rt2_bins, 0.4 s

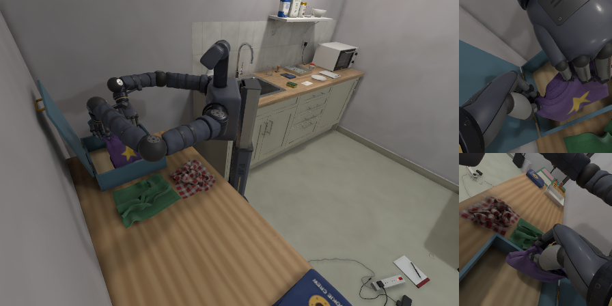R 471 116 1063, -4 5 -100, -60 80 6, 0, tips 16 42 123, 21 58 127, 4 57 125, -12 47 119, -28 50 109. L 575 198 1063, -4 6 -100, -59 80 7, 0, tips 13 -37 124, 22 -50 125, 2 -52 128, -13 -47 122, -28 -49 109. Base. Camera 102 1083 1690, -10 -78 -62, -99 6 9

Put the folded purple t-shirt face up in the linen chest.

0 128 128 112 129 129 128 255 128 128 128 128 128 128 128 128 128 128 128 128 128 128 128 128 128 112 128 128 128 255 128 128 128 128 128 128 128 128 128 128 128 128 128 128 128 128 128 128
